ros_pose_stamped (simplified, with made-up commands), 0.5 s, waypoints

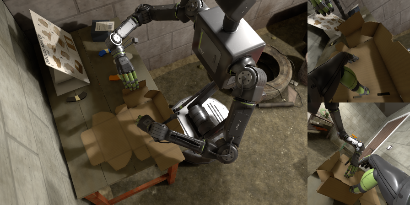R 442 -90 966, 0 49 -87, 0 87 49, 77, tips 15 1 125, 20 93 127, 4 93 125, -12 93 122, -28 94 107. L 444 97 816, -6 -6 -100, -26 96 -4, 96, tips 15 10 122, 21 -105 125, 4 -106 126, -12 -107 121, -28 -103 103. Base. Camera 613 589 1995, -18 -45 -87, -91 41 -2
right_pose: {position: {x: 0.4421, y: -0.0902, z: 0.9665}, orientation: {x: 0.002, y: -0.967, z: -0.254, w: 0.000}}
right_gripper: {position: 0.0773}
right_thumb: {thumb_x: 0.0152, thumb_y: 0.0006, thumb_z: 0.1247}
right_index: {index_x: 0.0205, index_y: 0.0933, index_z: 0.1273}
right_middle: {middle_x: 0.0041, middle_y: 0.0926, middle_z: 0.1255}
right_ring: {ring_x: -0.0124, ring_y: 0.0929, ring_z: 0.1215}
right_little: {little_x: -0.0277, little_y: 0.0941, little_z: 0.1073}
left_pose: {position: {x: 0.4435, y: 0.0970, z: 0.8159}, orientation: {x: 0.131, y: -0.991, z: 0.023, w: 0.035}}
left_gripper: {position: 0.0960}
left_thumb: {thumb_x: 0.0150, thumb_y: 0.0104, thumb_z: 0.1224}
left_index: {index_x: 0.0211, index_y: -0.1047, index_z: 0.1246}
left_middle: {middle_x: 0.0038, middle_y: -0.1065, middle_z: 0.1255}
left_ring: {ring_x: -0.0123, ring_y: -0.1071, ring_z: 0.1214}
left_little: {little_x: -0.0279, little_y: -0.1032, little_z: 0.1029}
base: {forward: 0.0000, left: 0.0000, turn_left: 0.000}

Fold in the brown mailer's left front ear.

right_pose: {position: {x: 0.4404, y: -0.0732, z: 0.9662}, orientation: {x: -0.108, y: -0.984, z: -0.145, w: 0.005}}
right_gripper: {position: 0.0684}
right_thumb: {thumb_x: 0.0152, thumb_y: 0.0069, thumb_z: 0.1251}
right_index: {index_x: 0.0206, index_y: 0.0886, index_z: 0.1256}
right_middle: {middle_x: 0.0041, middle_y: 0.0891, middle_z: 0.1255}
right_ring: {ring_x: -0.0124, ring_y: 0.0897, ring_z: 0.1215}
right_little: {little_x: -0.0276, little_y: 0.0920, little_z: 0.1087}
left_pose: {position: {x: 0.4385, y: 0.1062, z: 0.8702}, orientation: {x: 0.207, y: -0.977, z: 0.032, w: 0.030}}
left_thumb: {thumb_x: 0.0155, thumb_y: 0.0114, thumb_z: 0.1230}
left_index: {index_x: 0.0214, index_y: -0.1054, index_z: 0.1240}
left_middle: {middle_x: 0.0041, middle_y: -0.1053, middle_z: 0.1254}
left_ring: {ring_x: -0.0123, ring_y: -0.1073, ring_z: 0.1214}
left_little: {little_x: -0.0281, little_y: -0.1044, little_z: 0.1018}
base: {forward: 0.0000, left: -0.0001, turn_left: 0.000}
